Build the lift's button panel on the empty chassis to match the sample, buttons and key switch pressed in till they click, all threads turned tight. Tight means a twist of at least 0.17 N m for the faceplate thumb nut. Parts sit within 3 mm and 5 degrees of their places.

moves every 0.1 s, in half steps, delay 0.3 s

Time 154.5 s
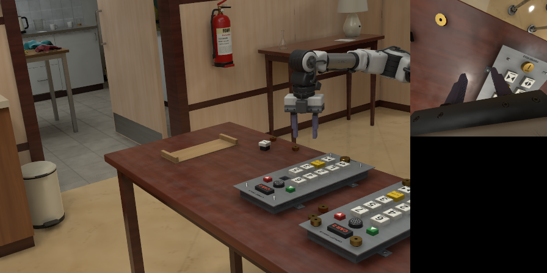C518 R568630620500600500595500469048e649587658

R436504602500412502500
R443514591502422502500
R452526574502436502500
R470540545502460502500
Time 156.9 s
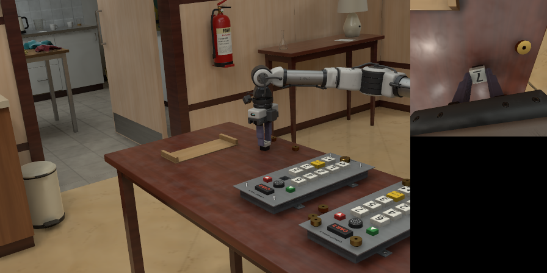C518 R542647658499600500567500574029e633598651

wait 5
R500474500
R500446496500502500500
R500424478500514500500
R502422456500528498500
R503448419500548498500
R505480391500566500500
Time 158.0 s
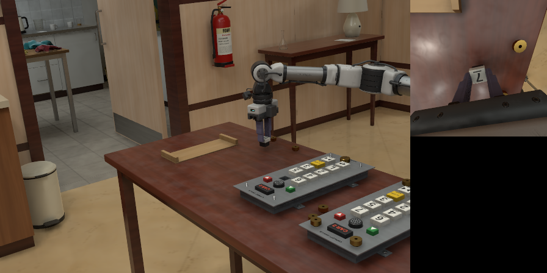C518 R542641658499600500568500573029e632595650

R506498379500576500500
R506500377500578500500e489504493
R506500375498578500500
R506500377498578500500
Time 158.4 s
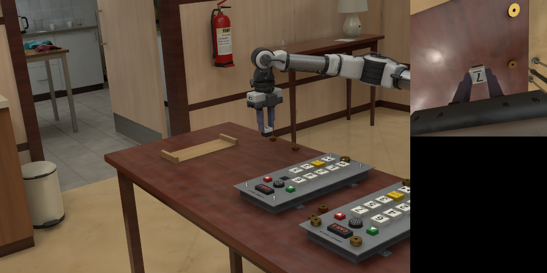C518 R543630642500600501588500547029e632589649

R506500377500578498500
R506500377500578498500
R506500377500578500500
R506502379500576500500
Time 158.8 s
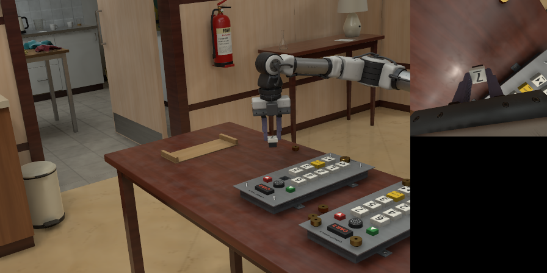C518 R545630615499600500600501491029e629589647

R505506387500570500500
R504512403500562500490
R503526440498540500500
R502536474498518500500
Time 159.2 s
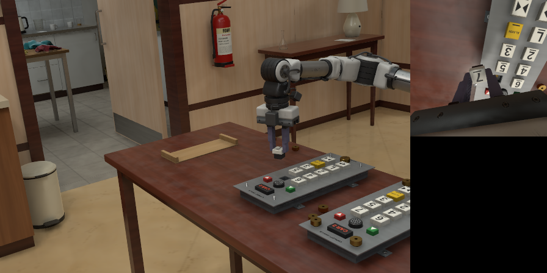C518 R546630592500600500583500444029e621586639

R499526492500506500500
R500510498
hold
hold
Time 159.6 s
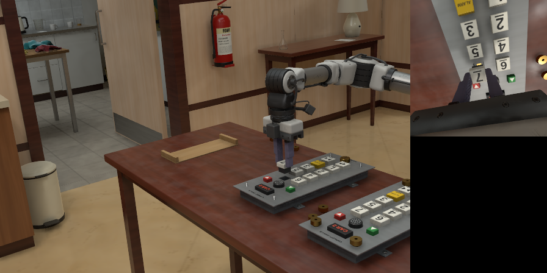C518 R547635574500600500556500417029e616587634

hold
hold
hold
hold
R500504500
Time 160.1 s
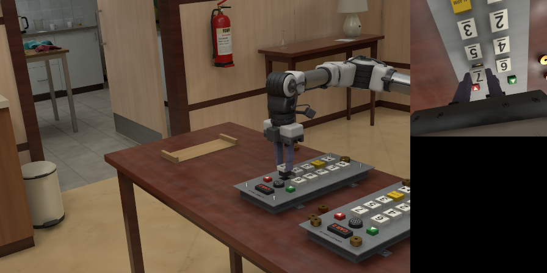C518 R547637574500600500555500417029e616587634

R500508500
R500512500
R500514500
R500516500
R500518500
R500520500
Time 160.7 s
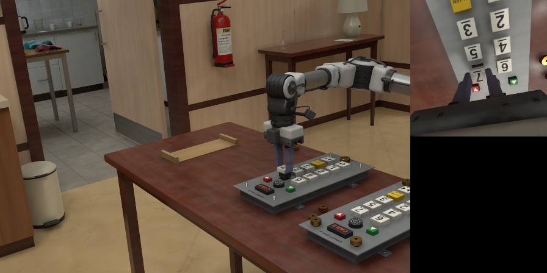C518 R547638574500600500555500417029e616588634

R500520500
R500520500
R500522500
R500528500
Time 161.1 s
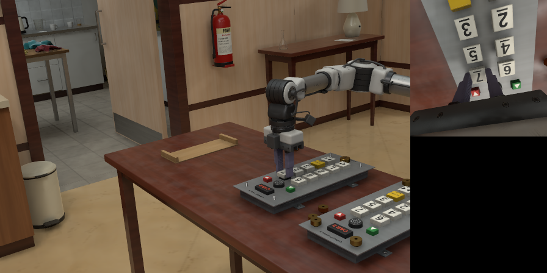C518 R547642574500600500555500417029e616590634

R500532500
hold
hold
R500516500
